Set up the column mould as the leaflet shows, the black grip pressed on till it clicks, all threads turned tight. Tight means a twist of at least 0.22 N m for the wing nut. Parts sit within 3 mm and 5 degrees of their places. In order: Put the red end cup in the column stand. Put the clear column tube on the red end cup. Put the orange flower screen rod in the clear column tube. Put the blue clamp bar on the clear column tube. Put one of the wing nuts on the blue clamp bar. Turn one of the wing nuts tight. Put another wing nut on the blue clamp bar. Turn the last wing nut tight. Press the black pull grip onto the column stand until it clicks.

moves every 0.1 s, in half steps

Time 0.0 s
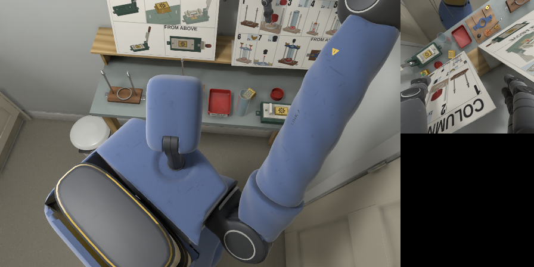C564 R542658455499600499425500566152t500408677i515590678m485590678e569569343

R497498497t500501500i500499500m500499500
R499498486t500509500i500491500m500491500
R502498468500498500500t500512500i500488500m500488500
R509498441498494499500t500511500i500489500m500489500
R515500415498492499500t500508499i500490499m500490499
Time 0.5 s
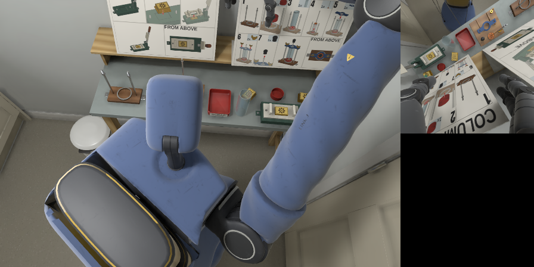C564 R544658446500600499423501564134t500421677i515577679m485577679e574568338

R519508400501486498500t500506500i500489500m500489500e566486425
R528518399501482498500t500506500i500489500m500489500e570490420
R531524404501478498500t500506500i500489500m500489500e569496425
R533530411501476498500t500507500i500489500m500489500e566502428
R528528427500478500500t500508500i500489500m500489500
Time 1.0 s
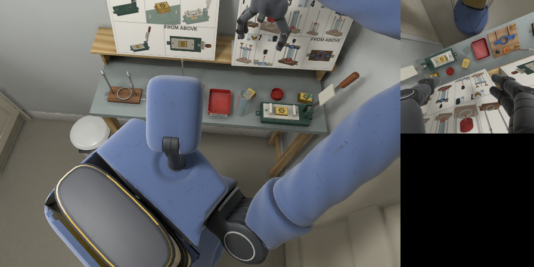C564 R552665420501600502412500548107t500431677i515561678m485561678e593565316

R519518445500484500500t500508500i500489500m500489500
R510510469498492499500t500509500i500489500m500489500
Rt500509500i500488500m500488500
R496498499t500509500i500495500m500495500
Rt500509500i500495500m500495500
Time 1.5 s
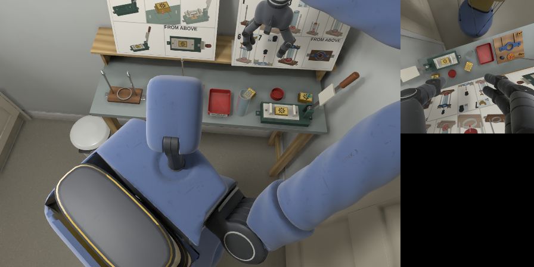C564 R554667414502600502410501543080t500444677i515547678m485547678e598566310

Rt500509500i500497500m500497500
Rt500505500i500499500m500499500
Rt500507499i500492499m500492499
R494496501t500503500i500499500m500499500
Rt500505499i500496499m500496499
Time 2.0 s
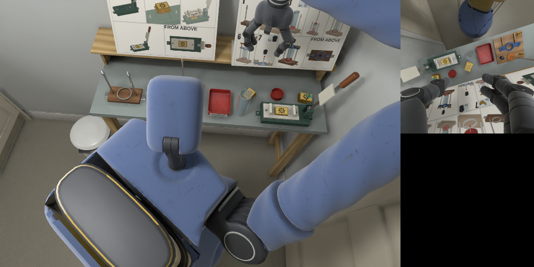C564 R554667414501600501410501543065t500453677i515541678m485541678e598566310

R496496499t500502500i500502500m500502500
Ri500502500m500502500
hold
R497498500
hold
R500498500 B499501500
R503498500
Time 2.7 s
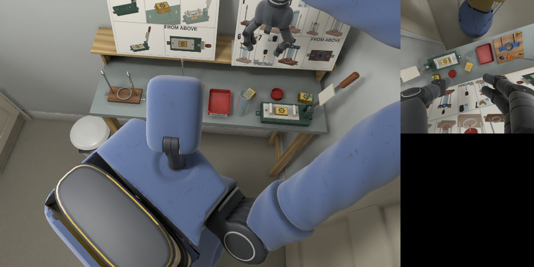C564 R555667414501600501410501543065t500455676i515543678m485543678e598566310

R503498497 B499502501
R504498498 B498502502
R506498499 B497503502
R507498498 B497503501
R510498498 B497504501
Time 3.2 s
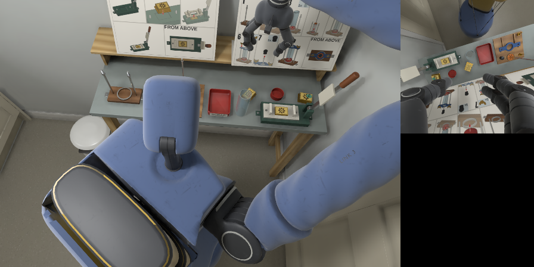C564 R555667414501600501410501543065t500455676i515543678m485543678e597566309

R513498497 B496504502
R513498497500502500500 B496505502
R514498496 B496505502
R517498498e505500491 B495505503
R517498498 B494506503
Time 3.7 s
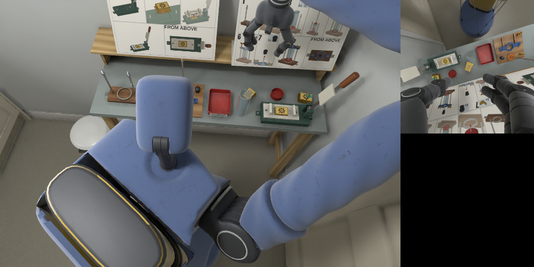C564 R555667414501600501410500543065t500455676i515543678m485543678e596567308

R518496497501502498500 B494507503
R521498496 B494507503
R522498495 B494507504
R525498495500502500500 B493508504
R525498495 B493508504
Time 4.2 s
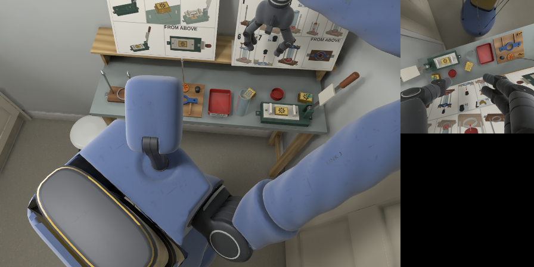C564 R555667414501600502410500543065t500455676i515543678m485543678e593567307

R524498496 B492508504
R527498496498502499500 B492509504
R529498496e506500489 B492509504
R529498496e506500487 B492509504
R532498492501502498500 B491510505
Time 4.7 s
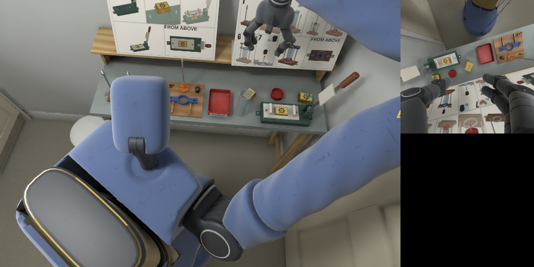C564 R555667414501600501410500543065t500455676i515543678m485543678e588568306

R532498492 B491511505
R533498494498502499500 B490511505
R535498495498504499500 B490511505
R535498495 B490511505
R536498493 B490511505
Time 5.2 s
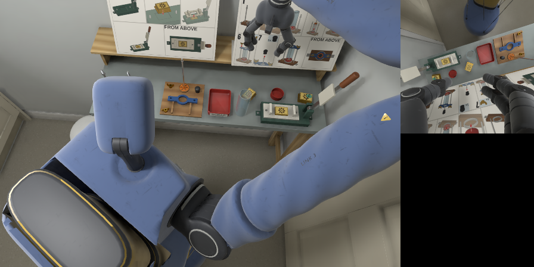C564 R555667414501600502410500543065t500455676i515543678m485543678e583569305

R538498492500502500500e509502486 B490511505
R539498493 B490512506
R539496493501502498500 B489512506
R538498495500504497500 B489512506
R539496490 B489513506
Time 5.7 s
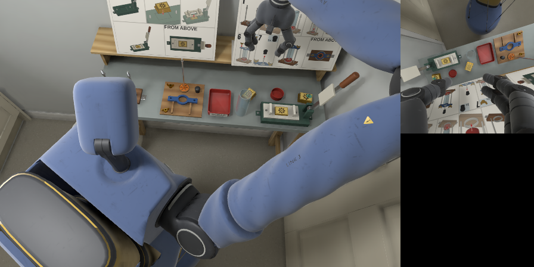C564 R555667414501600502410500543065t500455676i515543678m485543678e577570303

R542498493500502500500 B488513505
R541498494500502500500 B488513506
R540498492e508502491 B489513506
R542498493500504497500 B489513506
R542496493 B488513506
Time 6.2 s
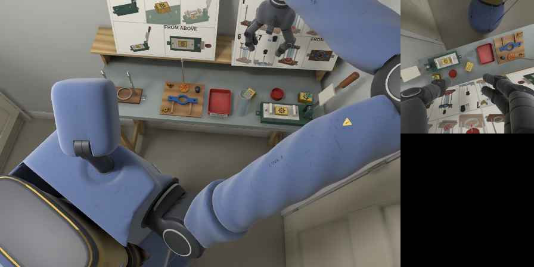C564 R556667414501600502410500543065t500455676i515543678m485543678e571571302

R540496492 B488513506
R542496490500502500500 B488513506
R543498491500504500500 B488513506
R545498493e506504492 B488513506
R542498493500502497500 B488513507
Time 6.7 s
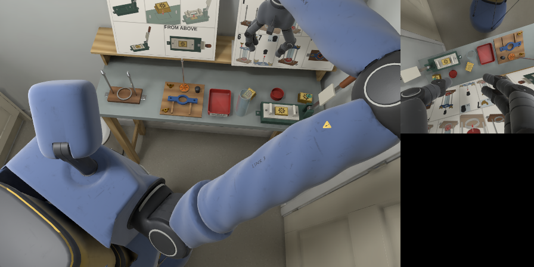C564 R556667414501600502410500543065t500455676i515543678m485543678e564572301

R540496492500504497500 B489513507
R542498493 B489513506
R545498493500502500500 B488513506
R543498491500502500500 B488513506
R540496492 B488513506
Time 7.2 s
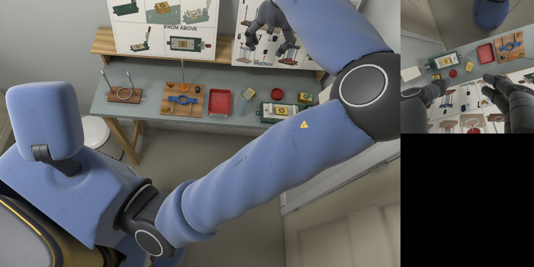C564 R556667414501600502410500543065t500455676i515543678m485543678e557574300

R540498492500504497500e504502498 B488513506
R539496493e503502497 B489513506
R539496493e507504498 B489512506
R540498492500502500500e508506499 B489512506
R540498492500504500500 B489512506
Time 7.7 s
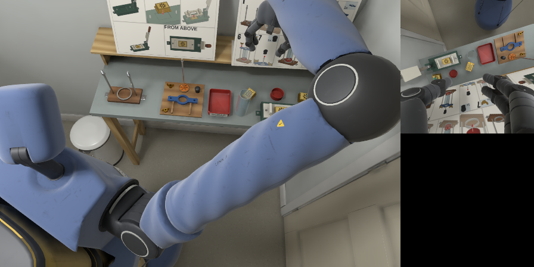C564 R556667414501600502410500543065t500455676i515543678m485543678e549574301

R538498492 B489512505
R536498493 B490512505
R536496493500502497500 B490512505
R536496493 B490511505
R533496491500502500500 B490511505
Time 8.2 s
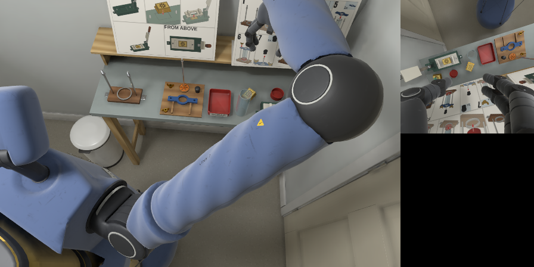C564 R556667414501600502410501543065t500455676i515543678m485543678e542575301

R535498492500504500500 B490511505
R533498494 B491510505
R531496494e502502504 B491510505
R531496494e500502503 B491510505
R528496494501502498500e505504504 B491510505
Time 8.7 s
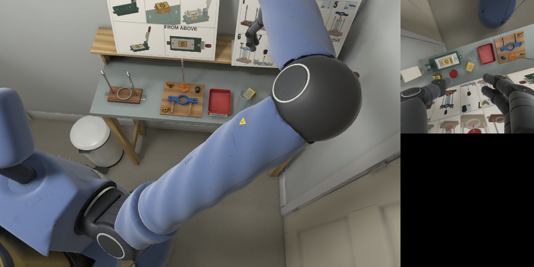C564 R557667414501600502410500543065t500455676i515543678m485543678e535576302

R526496493 B492509504
R526498493498502499500 B493508504
R528498494498504499500 B493508504
R525498497 B493508504
R522496495 B493508503
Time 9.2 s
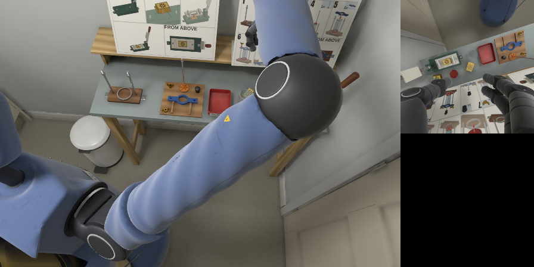C564 R557667414501600501410500544065t500455676i515543678m485543678e530577303

R521496494 B493507503
R519496492500502500500 B494507503
R519496495e516516505 B495506503
R517498498e518518507 B495506503
R515498497 B495506503
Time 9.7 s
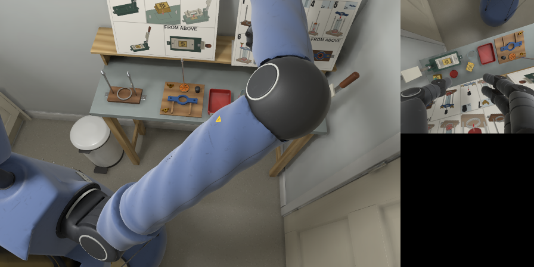C564 R557667414501600502410500544065t500455676i515543678m485543678e527579304

R512498494 B495505502
R509496495501502498500 B496504502
R511496496 B497504502
R510496498 B497503502
R507498498e508510512 B497503501
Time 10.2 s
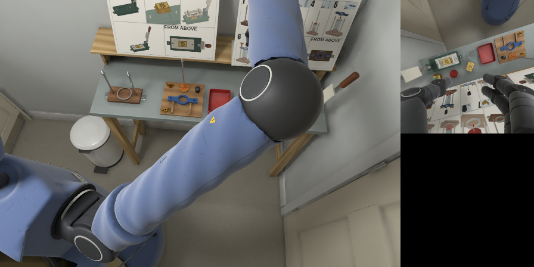C564 R557667414501600502410500544065t500455676i515543678m485543678e525580304

R505496497e510512510 B498503501
R504496498 B498502501
hold
R500498497 B499501501
hold
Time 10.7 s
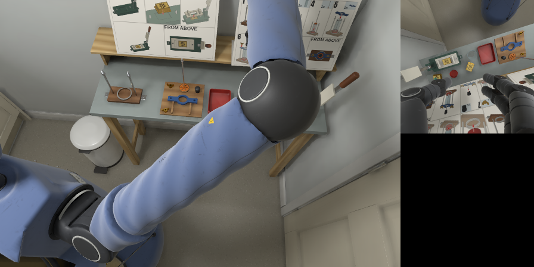C564 R556667414501600502410500544065t500455676i515543678m485543678e525581304

R497496500
hold
hold
hold
R504512501500498500500
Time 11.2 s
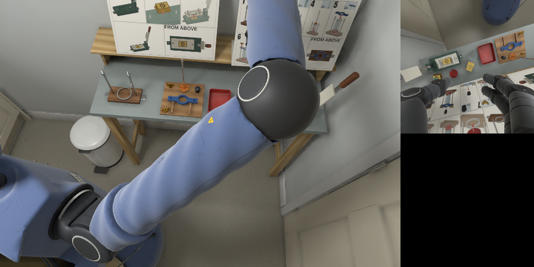C564 R557667414501600502410500543065t500455676i515543678m485543678e525581305

R513532503500494500500
R525556507503490500500
R534574509504488501500
R538582510504486501500
R538586510504486501500
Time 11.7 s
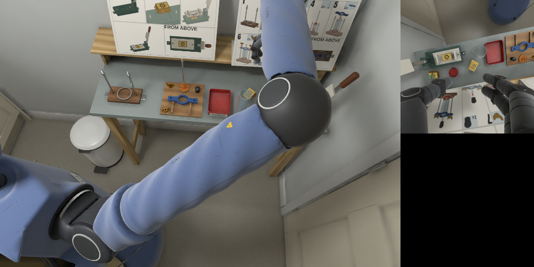C564 R565686417500600504406499533065t500455676i515543678m485543678e533590306

R536586509504484501500e560572502
R538586507506484502500e565580499
R538588507507484503500e566588495
R536588506509484502500e559586497
R536590506509484502500e557590497
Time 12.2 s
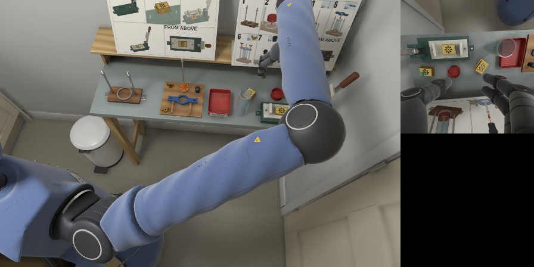C564 R576711420496600509402495519065t500455676i515543678m485543678e549609306

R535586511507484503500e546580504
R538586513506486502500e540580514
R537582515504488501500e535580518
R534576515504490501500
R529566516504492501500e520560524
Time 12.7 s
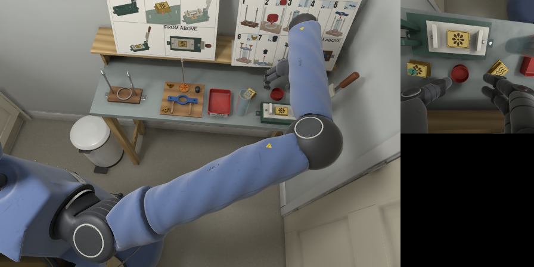C564 R586732423493599512401492508065t500455676i515543678m485543678e558629309

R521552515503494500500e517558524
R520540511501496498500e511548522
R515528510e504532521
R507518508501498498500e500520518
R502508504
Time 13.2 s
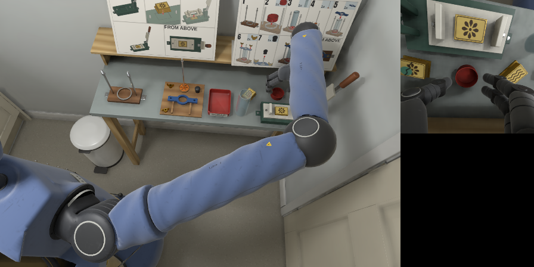C564 R591743427492599512400492503065t500455676i515543678m485543678e560638313

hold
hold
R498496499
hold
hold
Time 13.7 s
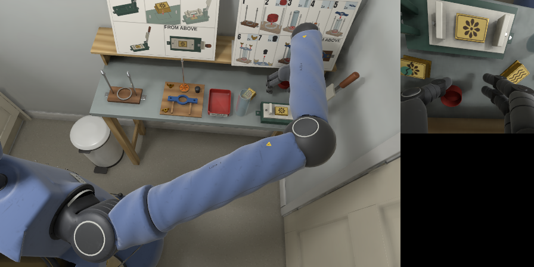C564 R592744427492599513400492503065t500455676i515543678m485543678e560638313

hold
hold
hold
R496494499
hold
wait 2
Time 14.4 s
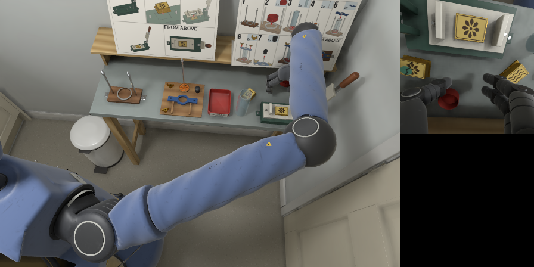C564 R591743427492599513400492503065t500455676i515543678m485543678e560638313

R502500501510508503500t500501500i500499500m500499500e520532472
R506500505523516503500e539558433
R515500504533522504500
R514500509539524503500
R513498513538522500500
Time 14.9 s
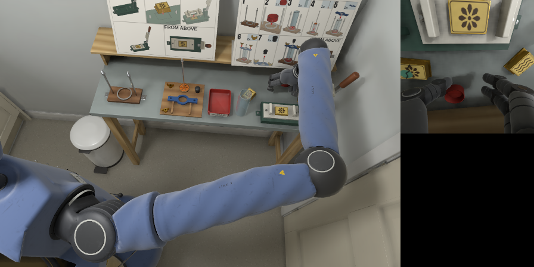C564 R594744429493594534402487516064t500456677i515543678m485543678e568649295

R509498515534518499500
R506496512528516500500
R505498509525514497500
R510500513531518494500
R516500518538522492500
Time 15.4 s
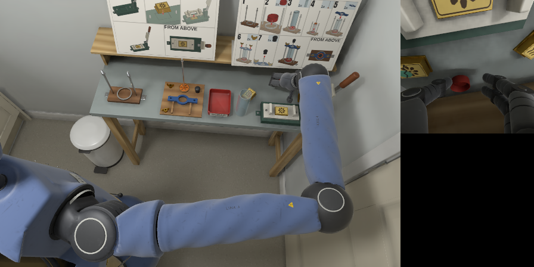C564 R597744434503582557405484528064t500456677i515543678m485543678e572660278

R516498518539522490500
R515496517536520491500
R510496513528516491500e504532467
R507496508519512492500e501516480
R501496506512506494500e500510490
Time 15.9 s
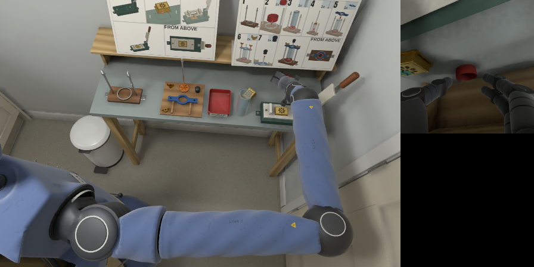C564 R601744438518565574409482538064t500456677i515543678m485542678e574668267

hold
hold
hold
hold
R502504507501502498500
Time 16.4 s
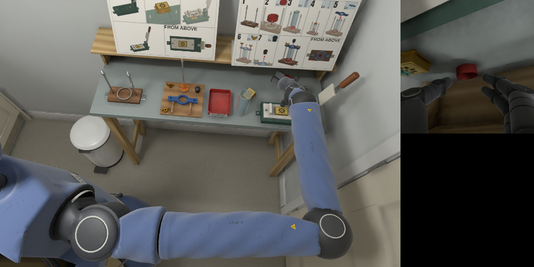C564 R602744439520562576410482539064t500456677i515543678m485543678e574669266

R506510515
R506516521
R505516522
R504512521
R502510517
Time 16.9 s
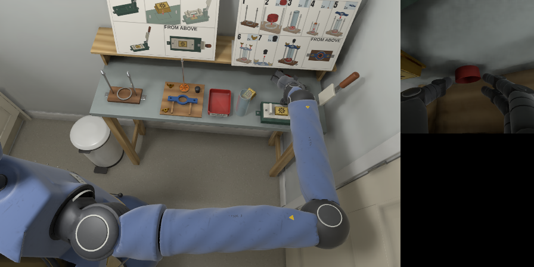C564 R604749444521562576410482540064t500456677i515543678m485543678e574670273

R501506508
hold
hold
Rt500504500i500496500m500496500
Rt500512500i500488500m500488500
Rt500512500i500488500m500488500
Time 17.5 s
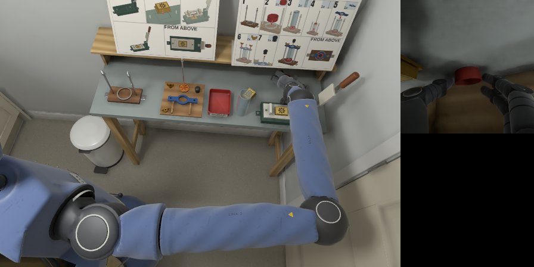C564 R604750445521562576410482540056t500460677i515539678m485539678e574671274

Rt500502500i500498500m500498500
Rt500505498i500496498m500499499
Rt500510497i500491498m500497499
Rt500513497i500489498m500493498
Rt500513497i500486497m500492498
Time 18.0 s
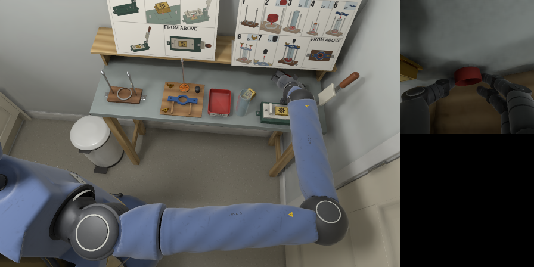C564 R604750445521562576410482540047t500465676i515538678m485531677e574671274

Rt500512497i500484497m500493499
Rt500512497
Ri500483497
hold
hold
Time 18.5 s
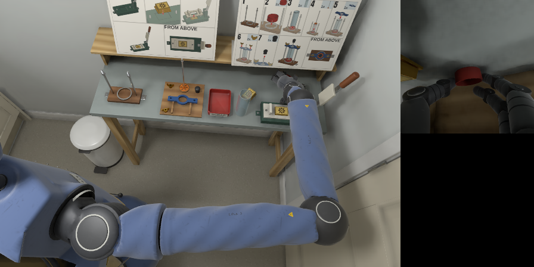C564 R604750445521562576410482540042t500466676i515539679m485524676e574671274

R494484485
R488470470
R483462458501496498500
R477458453500492500500
R467450445500480500500e496496438
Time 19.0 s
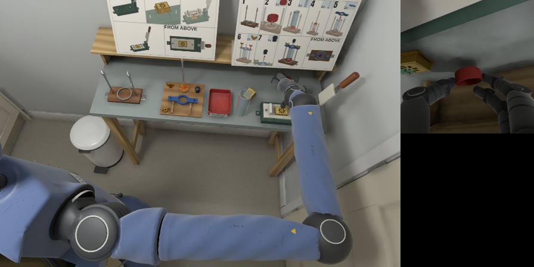C564 R600742436518561577408483536042t500466676i515539679m485524676e574670264

R455442438500470500500e492492427
R445436437500466500500e491498428
R437434444499468502500
R428432455499470502500
R420434466499474502500
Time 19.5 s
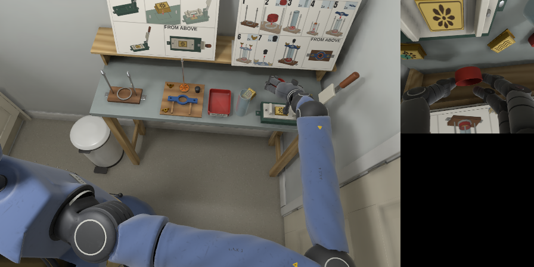C564 R586727422499561579402483511042t500466676i515539679m485524676e571670246

R412436475499478502500
R410438481500478500500
R405446484500478500500
R402454487499478502500e498490496
R395464492499478502500e499484502
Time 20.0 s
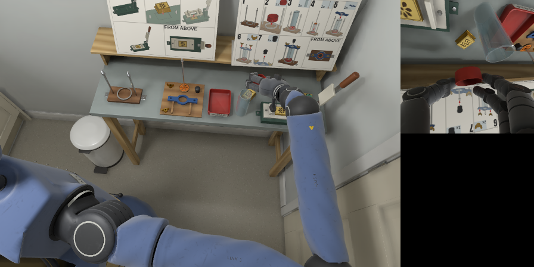C564 R559712416482561577402483491042t500466676i515539679m485524676e570668241

R392472497500480500500
R391478501500480500500
R391482501499478502500
R389486503499478502500
R391486504500480500500e504488524
